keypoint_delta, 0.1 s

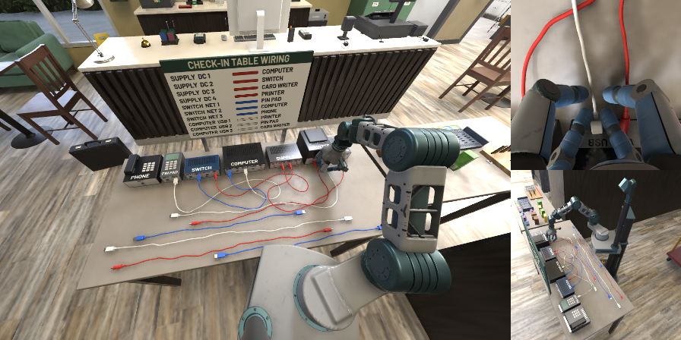R 353 690 529, -2 99 12, -81 -9 58, 28, tips 0 -26 157, 26 0 157, 0 20 160, -19 0 159. Base. Head 16 54. Camera 721, 0 81 59, 100 0 0

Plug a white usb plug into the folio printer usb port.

R498501506495500507502500502t500500500i500500500m500498499r500500500 B500500500
